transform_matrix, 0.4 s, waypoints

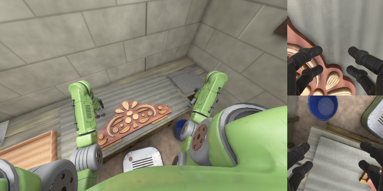R 367 -460 120, 0 0 -100, -60 80 0, 83, tips 19 -49 147, 18 50 147, -18 50 146, -18 -49 147. L 445 220 118, 0 -1 -100, 99 16 0, 42, tips 19 29 147, 18 -29 147, -18 -29 146, -18 29 146. Base. Camera 102 -16 740, 55 -12 -83, -21 -98 0
right matrix: -0.799 -0.601 0.003 0.367 -0.601 0.799 0.002 -0.460 -0.003 0.000 -1.000 0.120; gripper: 0.083; thumb: 0.019 -0.049 0.147; index: 0.018 0.050 0.147; middle: -0.018 0.050 0.146; ring: -0.018 -0.049 0.147
left matrix: -0.158 0.987 0.000 0.445 0.987 0.158 -0.011 0.220 -0.011 -0.001 -1.000 0.118; gripper: 0.042; thumb: 0.019 0.029 0.147; index: 0.018 -0.029 0.147; middle: -0.018 -0.029 0.146; ring: -0.018 0.029 0.146
base: 0.000 0.000 0.000

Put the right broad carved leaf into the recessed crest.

right matrix: -0.799 -0.601 0.003 0.371 -0.601 0.799 0.002 -0.459 -0.004 0.000 -1.000 0.119; thumb: 0.019 -0.050 0.147; middle: -0.018 0.050 0.147; ring: -0.018 -0.050 0.147
left matrix: -0.161 0.987 0.004 0.452 0.987 0.161 0.002 0.302 0.001 0.005 -1.000 0.118; index: 0.018 -0.030 0.147
